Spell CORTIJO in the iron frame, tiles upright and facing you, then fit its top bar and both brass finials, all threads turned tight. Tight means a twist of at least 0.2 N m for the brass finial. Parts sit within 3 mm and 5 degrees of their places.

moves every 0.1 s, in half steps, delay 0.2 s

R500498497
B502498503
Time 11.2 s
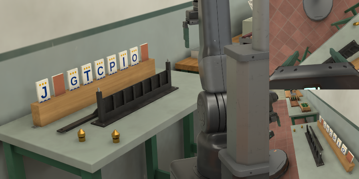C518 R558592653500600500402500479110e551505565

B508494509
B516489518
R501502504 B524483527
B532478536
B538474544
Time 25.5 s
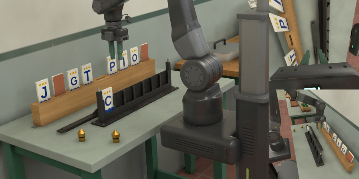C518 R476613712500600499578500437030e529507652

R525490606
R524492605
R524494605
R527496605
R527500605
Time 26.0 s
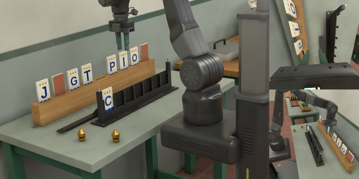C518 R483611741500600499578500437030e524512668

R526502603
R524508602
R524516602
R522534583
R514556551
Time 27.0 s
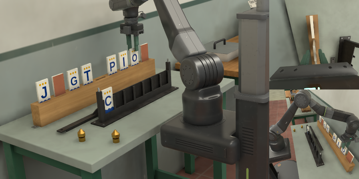C518 R493624783500600500578500437030e519533700

R500500497
hold
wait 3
R501498494
hold
R499496496
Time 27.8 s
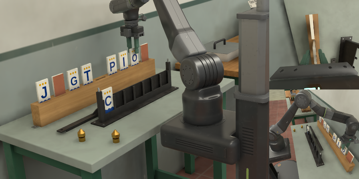C518 R493626783500600500578500437030e518533700

hold
R500498497
R500498497500500500476
hold
R500498497
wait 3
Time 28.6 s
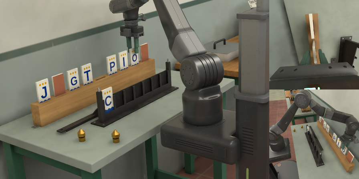C518 R493626783500600500578500437030e518533700

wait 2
R500496497
R500486497
R500472497
R502452496
R502432496
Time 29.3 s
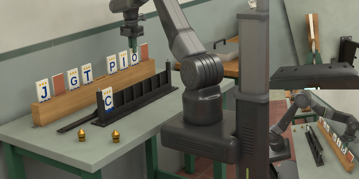C518 R493625783500600500578500437007e518533700

R502412496
R502404490
R503408469
R504424442
R501450416
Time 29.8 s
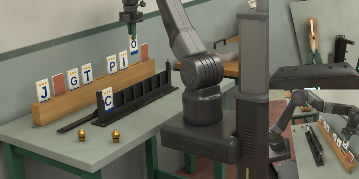C518 R493606782500600500578500437007e521528695

R497476399
R492494393
R489504392
R487508394
R485510393
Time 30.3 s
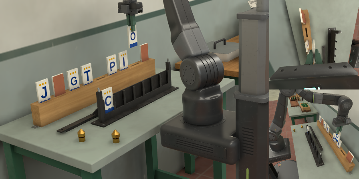C518 R493595760500600500578500437007e527515676

R483510395
R482512393
R480514394
R481516396
R480518397
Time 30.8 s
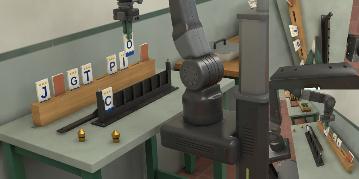C518 R488598732500600500578500437007e533507657

R478518399
R478520399
R477524400
R475528401
R475532404
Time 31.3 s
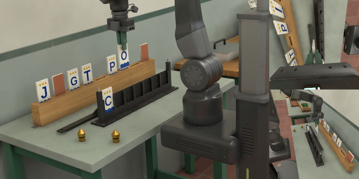C518 R482604704500600500578500437007e539503644

R478538414
R481540430
R489536455
R494528477
R498518491
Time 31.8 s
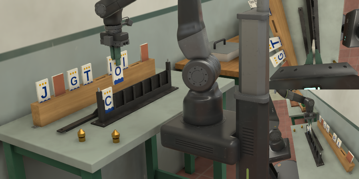C518 R476613680500600500578500437007e541503638

R499510498
R501504502
hold
hold
hold
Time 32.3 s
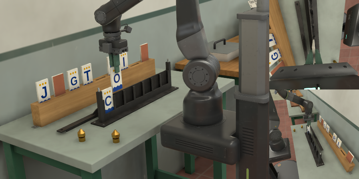C518 R475618677500600500578500437007e538503638

hold
hold
R501500502
hold
R501500502
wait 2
R502506499
R502514499
R502518499
R500522500
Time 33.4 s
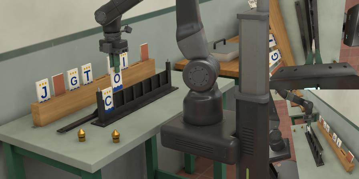C518 R475619677500600500578500437007e538503639

R500536500
R500548500
R503552500
R503550500
R502538499
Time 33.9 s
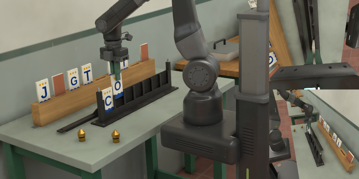C518 R475628677500600500578500437007e531505641

R500524500
R500512500
hold
R502500499
hold
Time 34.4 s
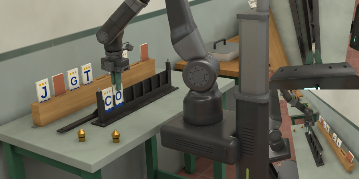C518 R475637677500600500578500437007e524507643

hold
R501500502500500500523
hold
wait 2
R502500499
hold
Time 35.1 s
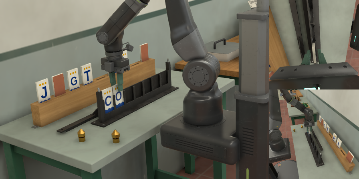C518 R475637677500600500578500437030e524507644

R502494499
R502482499
R500462500
R495440504500498500500
R482428512500486500500
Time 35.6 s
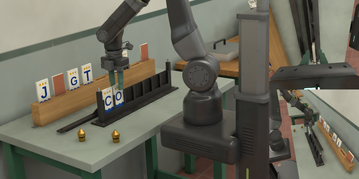C518 R475635677500600500578500437030e525506643

R462426526500466500500
R443434537500448500500
R430444545500436500500
R426452548500432500500
R424460552500430500500
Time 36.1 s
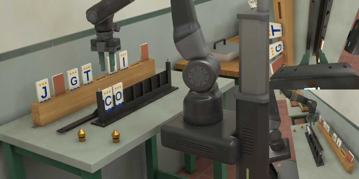C518 R465616683500600500593500463030e531505642

R421468552500428500500
R420474553501430502500
R418482555501430502500
R417492553501432502500
R424506550500442500500
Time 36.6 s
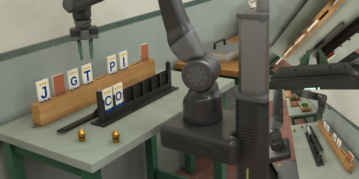C518 R444607698500600500596500527030e516510649

R438520541500462500500
R459528529501480502500
R482528512
R497522503
R502512499
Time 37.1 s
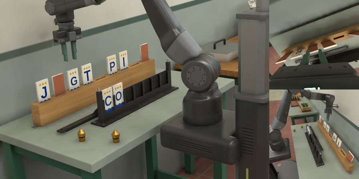C518 R427611709501600500579499562030e499520658

R502506499
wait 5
R503498500
hold
hold
hold
R498496488500506500500
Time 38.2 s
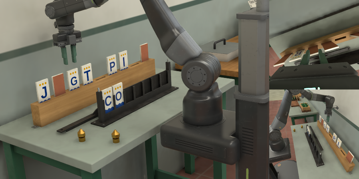C518 R427614709500600500579500561030e497522659

R492494478500516500500
R485494466500542500500
R481494458498568501500
R481494456498580501500
R483496457500584500500
